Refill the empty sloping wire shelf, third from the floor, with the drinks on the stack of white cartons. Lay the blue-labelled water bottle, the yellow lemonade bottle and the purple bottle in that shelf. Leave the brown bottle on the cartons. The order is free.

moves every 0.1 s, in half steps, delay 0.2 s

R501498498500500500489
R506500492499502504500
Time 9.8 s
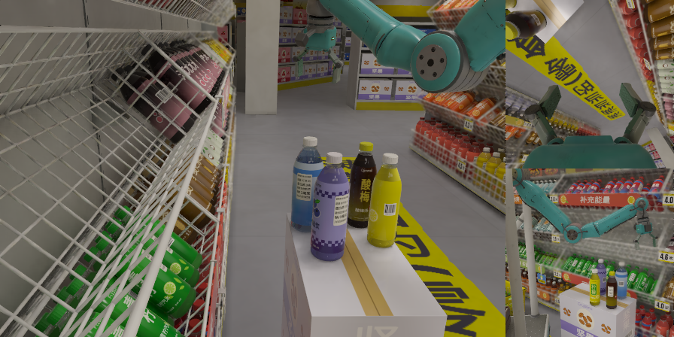C518 R548530535503598520417491555096

R511506484502506511500
R522514472503512517500
R532518461504516522500
R540518453504520525500
R548518446503522527500
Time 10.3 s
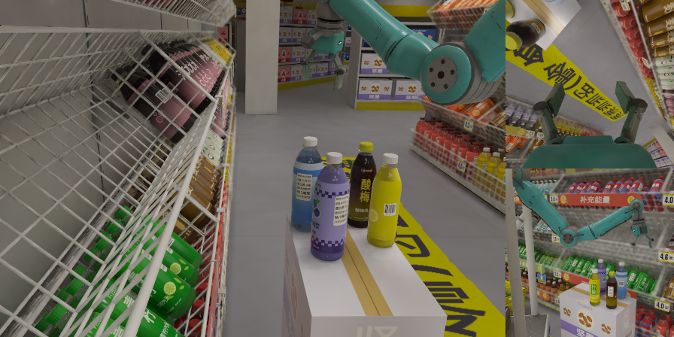C518 R551532530495598521422483560085

R553518442501522527500
R554518437499522526500
R559516434498524528500
R563516431496524527500
R564514430494524525500
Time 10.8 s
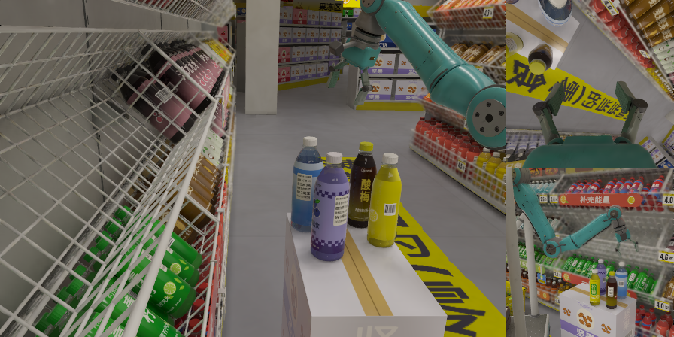C518 R564537515476593527442464573085

R562514429492524526500
R565514428492524526500
R566516427490524525500
R565516428488524524500
R562516429487524525500
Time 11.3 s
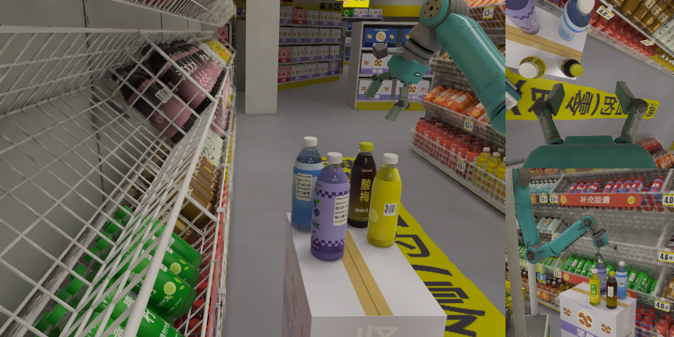C518 R582542495459587529471457586085

R561520430488524524500
R560522432488524521500
R556526434488524521500
R552530439488524521500
R546534444488524521500
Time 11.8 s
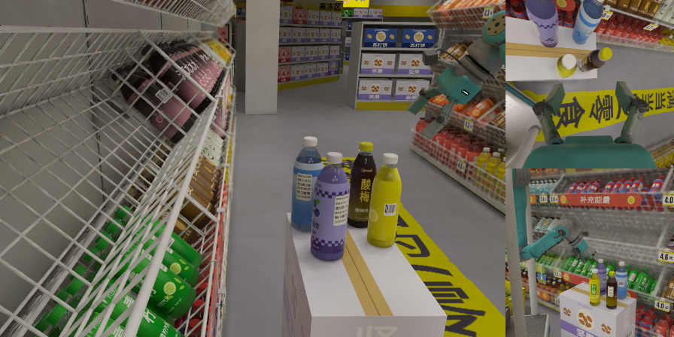C518 R598547476448579531501464593085

R540538450488524521500
R531544456488522521500
R521552463485522521500
R511560474485522521500
R500568483487520522500
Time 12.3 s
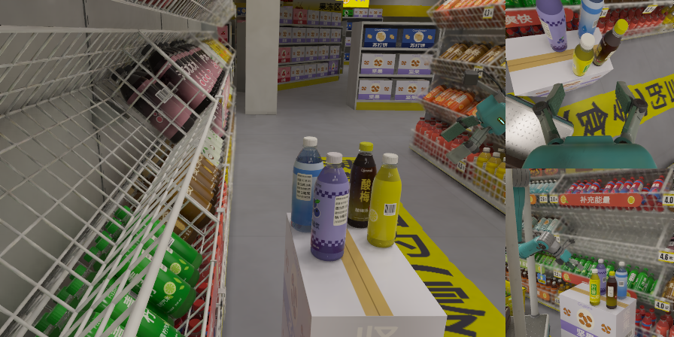C518 R609558463439571535528478594085

R491568491488518521500
R483562500490514518500
R482550505492510514500
R485538507493508510500
R492520504
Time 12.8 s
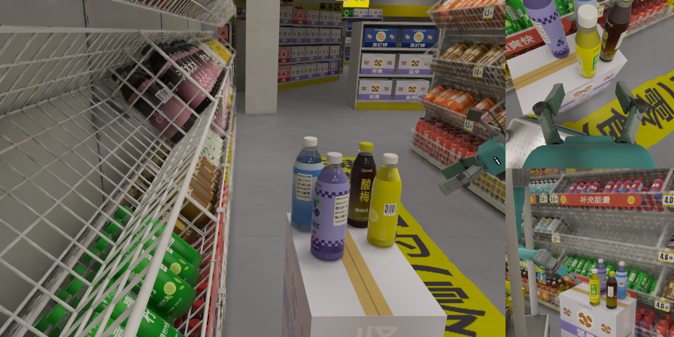C518 R607576460432563537546497589085

R499506502499502502500
hold
hold
hold
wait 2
R501496498
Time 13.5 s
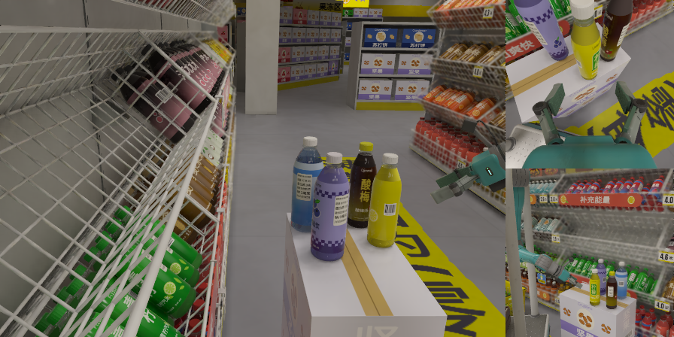C518 R605580461431562538548500588085

hold
hold
R498500499502500501500
R482510505503504502500
R466524510504508505500
R450536519505508511500
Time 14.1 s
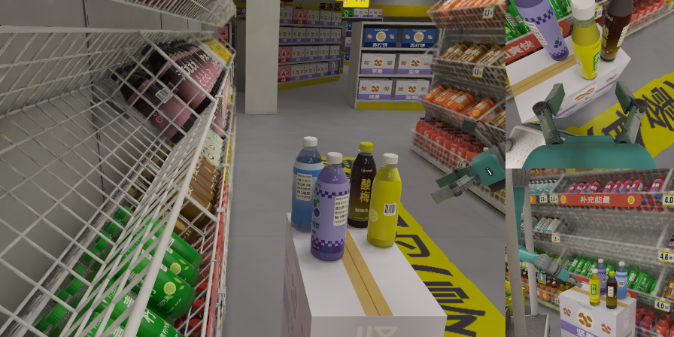C518 R604580461431561539549500587085

R440542526508508513500
R438544530510508514500
R441544529510506514500
R450538526508504513500
R458530525508502510500
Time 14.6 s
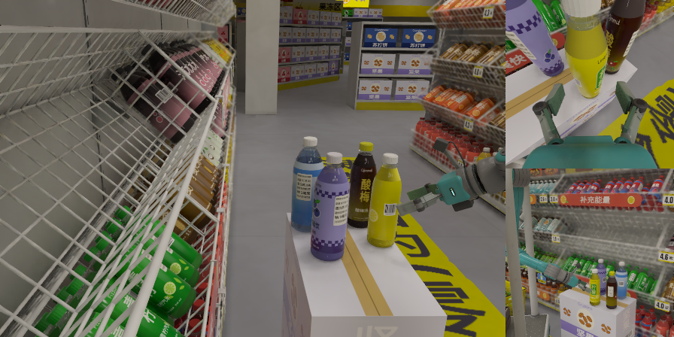C518 R589591468428552547555500584085

R467522519506500509500
R475514514504500508460
R487508508502500504460
R495502504502500501460
R499498502
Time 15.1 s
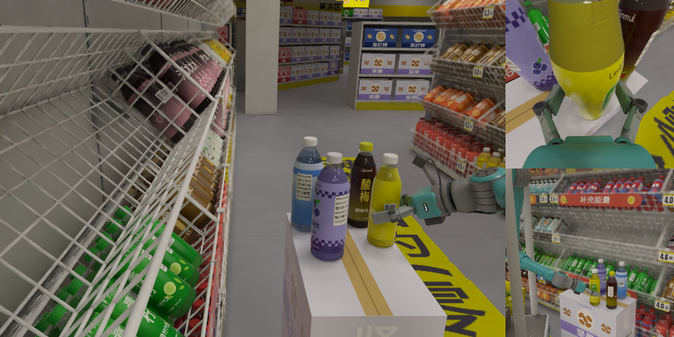C518 R580598474425543550556500583085

R500498500
R501498498500500500460
R501498498500500500460
R501498498500500500490
R501498498500500500490
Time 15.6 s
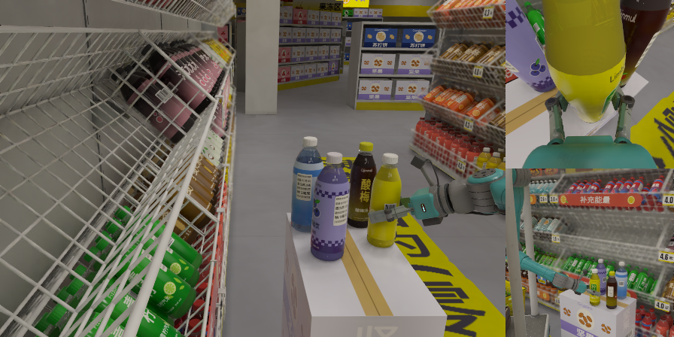C518 R579599474425542550556500583063

R501498498500500500490
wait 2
R501478498
R501454498
R500426500
R497408498502498501500
R495396494
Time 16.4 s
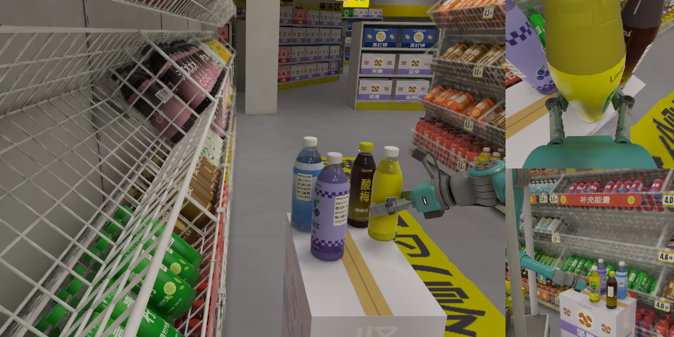C518 R579593474425543550556500583063

R492392494502496501500
R489390492
R485392487500494503500
R480394483500494503500
R477396481500494503500
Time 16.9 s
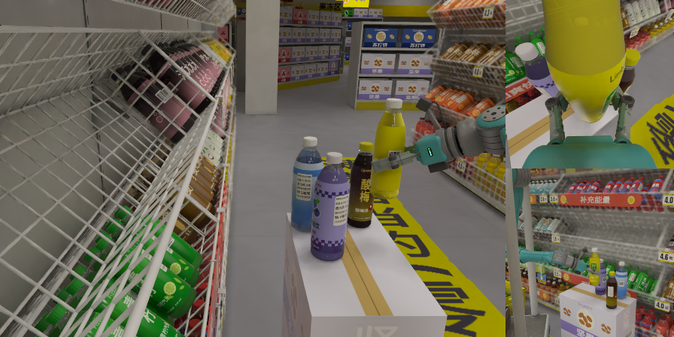C518 R577565472424543549554500584063

R470396477502492501500
R465400473502490501500
R459404469500488503500
R452408464500486503500
R445416459500486503500
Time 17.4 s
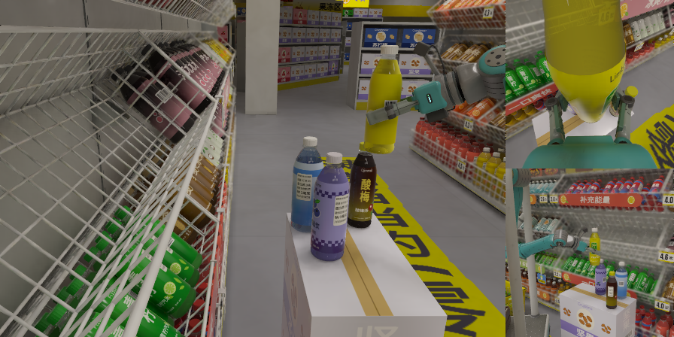C518 R569538466420542543548500588063

R437426454502484504500
R429436451502482504500
R425444447502480504500
R420456444499480504500
R416466442499480504500
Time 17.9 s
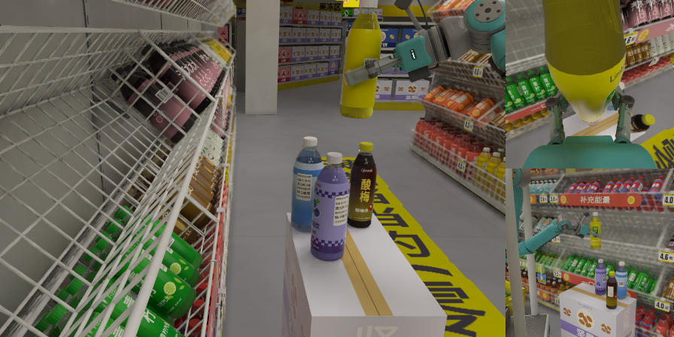C518 R552519454414540532535500594063

R411478443502478504500
R410488444502478504500
R409498446501478506500
R409504449501478506500
R410510457501478506500
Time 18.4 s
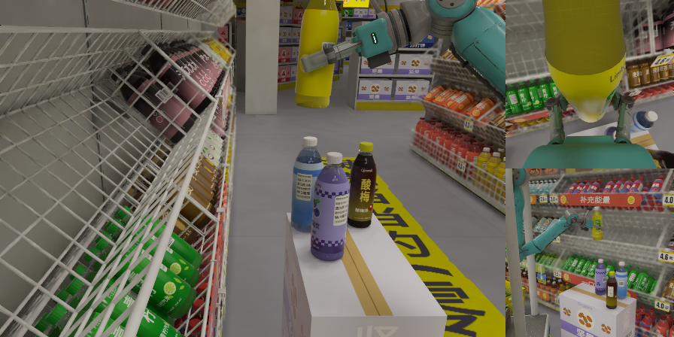C518 R527513439409538516518500598063

R416514466499480504500
R431514476499482504500
R450508487499486504500
R475502494
R494500498
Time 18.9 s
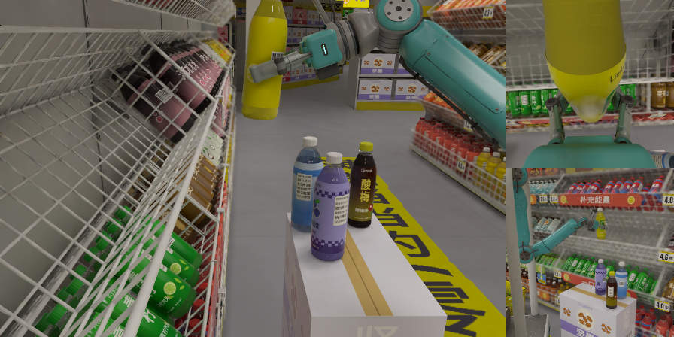C518 R505517430406534500500500600063

hold
hold
R480500501500500503500
R458502500501498506500
R437502500500498510500
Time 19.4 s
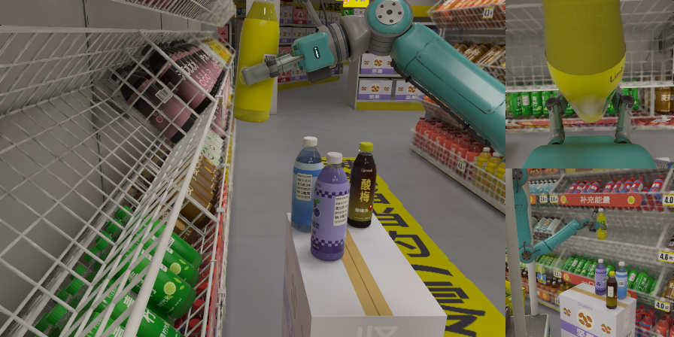C518 R503517430406533498498500600063

R420504500500498510500
R406502498500498507500
R402502497
R406512495501500496500
R413526495500500486500
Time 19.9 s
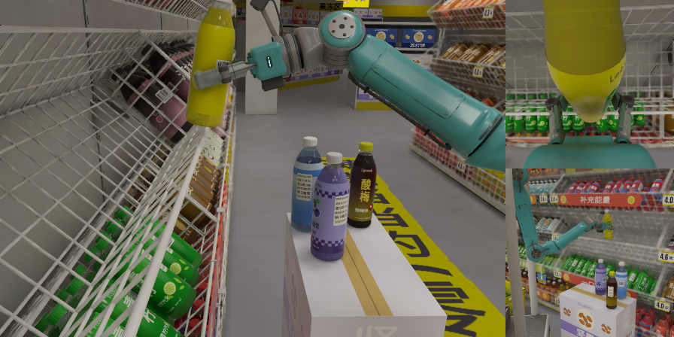C518 R482519430404527496496500600063

R432538496502500477500
R448542498502500470500
R461538497502500465500
R468532497502500462500
R474530499501502464500
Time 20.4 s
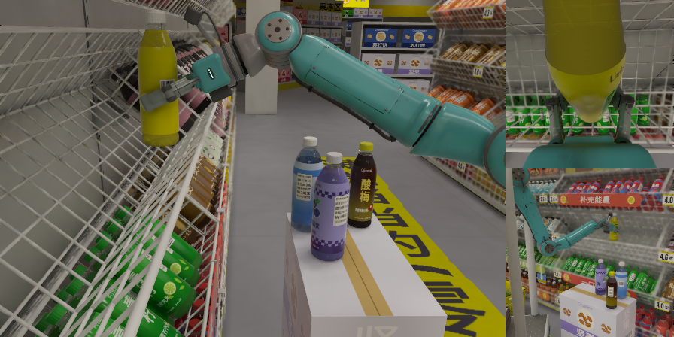C518 R461529429411545496496500600063

R476530500501502464500
R472532498502500465500
R471532499502500465500
R471534499501500464500
R472534498501500464500
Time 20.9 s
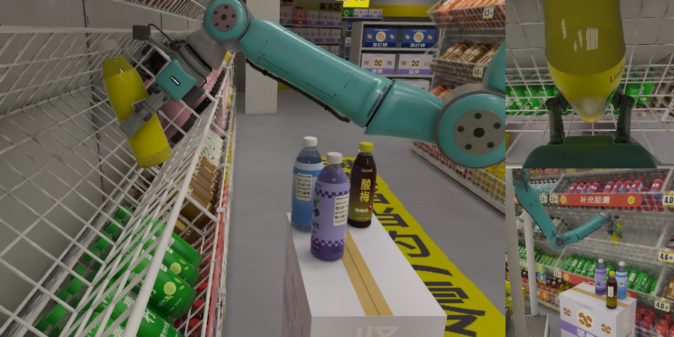C518 R453540429431572498497500600063

R474538499502500465500
R477540498503500468500
R482540497501500471500
R490536498500500476500
R494526498503500482500
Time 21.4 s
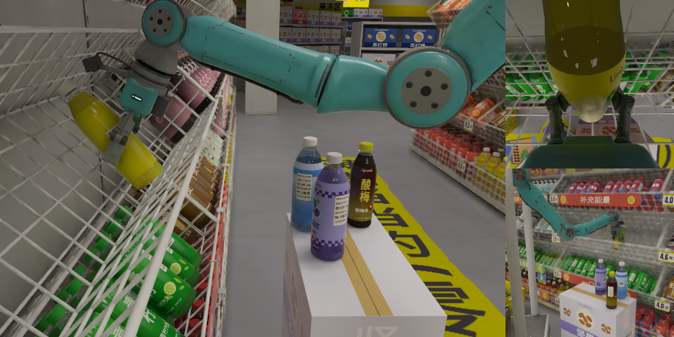C518 R445552428458591498497500600063

R496520499502500490522
R498510499501500496500
R503500500
hold
R503498500500500500500
